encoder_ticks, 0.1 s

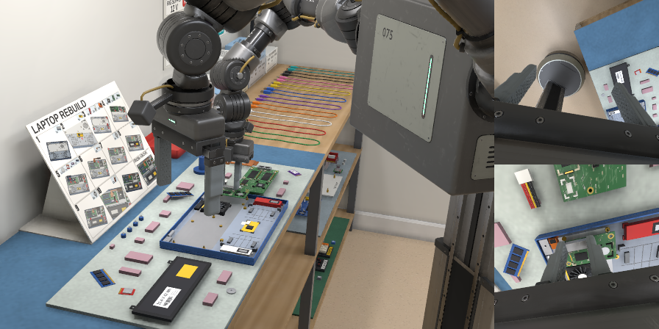R joints 55 91 -101 108 -45 -13 47, 244 -583 55, 0 0 -100, -82 58 0, 29. L joints 132 7 -137 100 -44 35 -160, 530 123 371, 0 0 -100, 34 -94 0, 110. Torso joints 841. Base. Camera 742 981 766, -31 -88 -37, -95 31 4
2676,3079,894,3277,1535,1905,2586,29,3552,2123,490,3186,1553,2446,230,110,841,0,0,2048

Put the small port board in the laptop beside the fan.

2671,3079,890,3275,1544,1903,2582,0,3553,2123,490,3187,1553,2446,230,110,841,0,0,2048
